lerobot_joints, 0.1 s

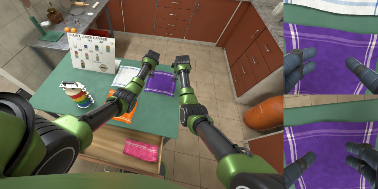R joints -10 40 57 -8 -58 -168, 760 -112 924, 0 0 -100, -100 0 0, 43, tips 0 -31 146, 12 30 147, -12 30 147. L joints -14 43 53 -10 -57 -164, 763 69 924, 0 0 -100, 100 0 0, 43, tips 0 31 146, 12 -29 147, -12 -30 147. Torso joints 661. Base. Camera 104 14 1653, 52 11 -85, 21 -98 0
{"right_j1.pos": -10.2, "right_j2.pos": 40.3, "right_j3.pos": 57.4, "right_j4.pos": -7.9, "right_j5.pos": -58.3, "right_j6.pos": -167.8, "right_grip.pos": 34, "right_thumb_x.pos": 0.0, "right_thumb_y.pos": -30.7, "right_thumb_z.pos": 146.0, "right_index_x.pos": 11.5, "right_index_y.pos": 30.0, "right_index_z.pos": 147.1, "right_middle_x.pos": -11.5, "right_middle_y.pos": 29.7, "right_middle_z.pos": 147.1, "left_j1.pos": -14.0, "left_j2.pos": 42.8, "left_j3.pos": 52.8, "left_j4.pos": -10.5, "left_j5.pos": -56.8, "left_j6.pos": -163.6, "left_grip.pos": 34, "left_thumb_x.pos": 0.0, "left_thumb_y.pos": 30.8, "left_thumb_z.pos": 145.7, "left_index_x.pos": 11.5, "left_index_y.pos": -29.5, "left_index_z.pos": 146.6, "left_middle_x.pos": -11.5, "left_middle_y.pos": -29.7, "left_middle_z.pos": 147.0, "t1.pos": 661.5, "forward.pos": 0.0, "left.pos": 0.0, "turn_left.pos": 0.0}

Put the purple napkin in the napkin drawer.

{"right_j1.pos": -10.2, "right_j2.pos": 40.4, "right_j3.pos": 56.8, "right_j4.pos": -7.9, "right_j5.pos": -57.8, "right_j6.pos": -167.7, "right_grip.pos": 35, "right_thumb_x.pos": 0.0, "right_thumb_y.pos": -30.5, "right_thumb_z.pos": 146.0, "right_index_x.pos": 11.5, "right_index_y.pos": 29.6, "right_index_z.pos": 147.1, "right_middle_x.pos": -11.5, "right_middle_y.pos": 29.9, "right_middle_z.pos": 147.0, "left_j1.pos": -14.0, "left_j2.pos": 42.7, "left_j3.pos": 52.5, "left_j4.pos": -10.5, "left_j5.pos": -56.4, "left_j6.pos": -163.5, "left_grip.pos": 35, "left_thumb_x.pos": 0.0, "left_thumb_y.pos": 31.0, "left_thumb_z.pos": 145.7, "left_index_x.pos": 11.5, "left_index_y.pos": -29.1, "left_index_z.pos": 146.6, "left_middle_x.pos": -11.5, "left_middle_y.pos": -29.3, "left_middle_z.pos": 146.9, "t1.pos": 656.0, "forward.pos": 0.1, "left.pos": 0.0, "turn_left.pos": 0.0}
